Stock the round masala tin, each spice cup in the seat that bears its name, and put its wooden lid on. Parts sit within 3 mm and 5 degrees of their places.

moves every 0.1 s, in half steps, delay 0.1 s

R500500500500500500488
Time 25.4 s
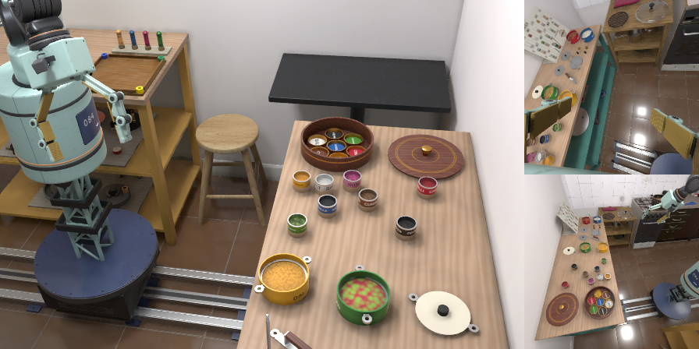C539 R398675496526587457407534513176e348501586

R506504503502498500500
R515510508502496502476
R534524516505490507500
R553538529509486511474
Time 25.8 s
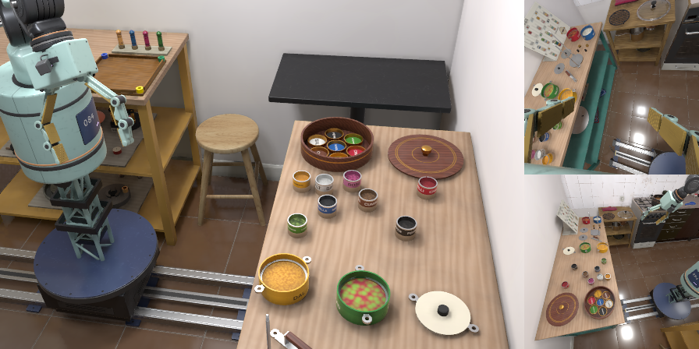C539 R400677498525587459406533511159e349501585

R553538529509486511500
R537530523505488507500
R526522519503492504500
R524524515503492504500
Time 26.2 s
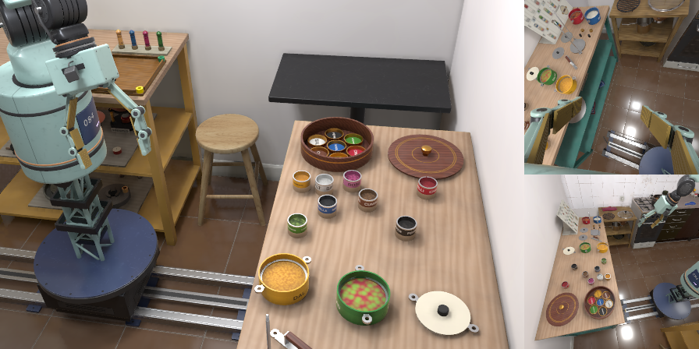C539 R409683502522591465403525504140e357504582

R525524513501492506500
R522522515501494506500
R522520515501494506500
R525520513499494506488
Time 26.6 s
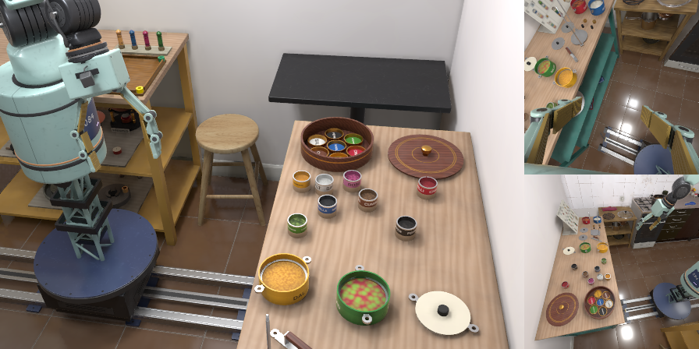C539 R414687505520593469402521499140e362506579

R530526514499492510500
R537532513498488512500
R543534512496486514500
R543532510496486514488
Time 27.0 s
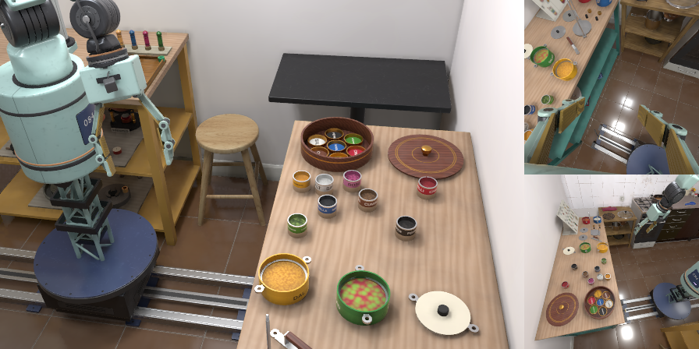C539 R422694508514594469401512491128e373511576

R556534507492486515500
R566536500490484515500
R575536500486482514488
R587534497482480512500
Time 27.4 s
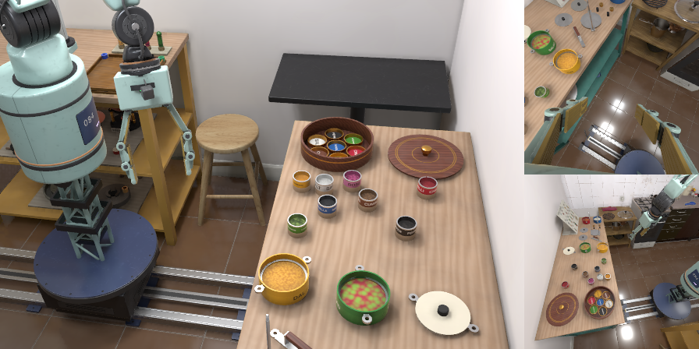C539 R435702509507593464402499479108e389518575

R604530493479478507484
R609526496477478503500
R611522500476480499485
R612520504478480497500
